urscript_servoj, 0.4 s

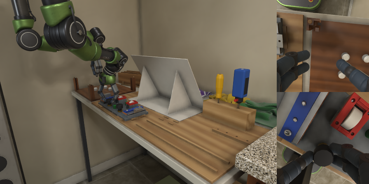R joints -32 7 70 40 -85 76, 388 49 56, 0 0 -100, 63 -78 0, 25, tips 0 -22 145, 12 19 146, -12 20 147. L joints -1 -6 103 -40 -97 -94, 426 284 166, 0 0 -100, 0 100 0, 44, tips 0 31 146, 12 -30 146, -12 -30 147. Torso joints 837. Base. Camera -18 -831 366, 54 80 -28, 82 -57 -5
servoj([-0.5499, 0.1255, 1.2263, 0.6912, -1.4854, 1.3300]) # right
rq_move(205) # right
set_thumb([0.000, -0.022, 0.145]) # right
set_index([0.012, 0.019, 0.146]) # right
set_middle([-0.012, 0.020, 0.147]) # right
servoj([-0.0233, -0.1014, 1.8057, -0.7001, -1.6899, -1.6355]) # left
rq_move(166) # left
set_thumb([0.000, 0.031, 0.146]) # left
set_index([0.012, -0.030, 0.146]) # left
set_middle([-0.012, -0.030, 0.147]) # left
set_torso([0.837])
set_base([0.000, 0.000, 0.0000])

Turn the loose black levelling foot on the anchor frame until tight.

servoj([-0.5492, 0.1231, 1.2279, 0.6921, -1.4827, 1.3346]) # right
rq_move(194) # right
set_thumb([0.000, -0.025, 0.145]) # right
set_index([0.012, 0.022, 0.146]) # right
set_middle([-0.012, 0.024, 0.147]) # right
set_thumb([0.000, 0.032, 0.146]) # left
set_index([0.012, -0.029, 0.146]) # left
